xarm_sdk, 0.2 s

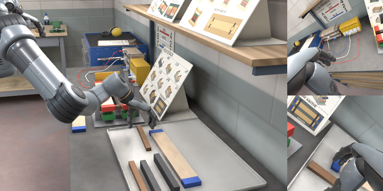R 513 -350 54, -1 0 -100, 82 -57 0, 70, tips 17 4 123, 27 90 125, 6 90 125, -16 90 121. L 481 397 337, 0 0 -100, -100 0 0, 96, tips 17 13 122, 29 -106 123, 6 -107 125, -18 -107 121. Camera -332 -1139 625, 69 63 -36, 67 -74 0
right.set_servo_cartesian([512.8, -350.4, 54.2, -179.8, 0.3, 55.0])
right.set_gripper_position(617)
right.move_thumb(16.5, 3.6, 123.3)
right.move_index(27.5, 89.5, 124.5)
right.move_middle(5.6, 90.0, 124.5)
right.move_ring(-16.4, 89.6, 121.0)
left.set_servo_cartesian([480.7, 397.3, 337.2, 180.0, 0.0, -90.0])
left.set_gripper_position(850)
left.move_thumb(16.9, 12.7, 121.9)
left.move_index(29.1, -106.0, 123.5)
left.move_middle(5.6, -106.9, 124.6)
left.move_ring(-18.0, -107.0, 121.0)

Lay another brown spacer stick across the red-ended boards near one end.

right.set_servo_cartesian([512.0, -351.3, 53.8, -180.0, 0.5, 55.0])
right.set_gripper_position(620)
right.move_thumb(16.5, 3.7, 123.3)
right.move_index(27.2, 89.4, 124.5)
right.move_middle(5.6, 90.0, 124.6)
right.move_ring(-16.8, 89.7, 121.0)
left.set_servo_cartesian([480.6, 397.5, 336.7, 180.0, 0.0, -90.0])
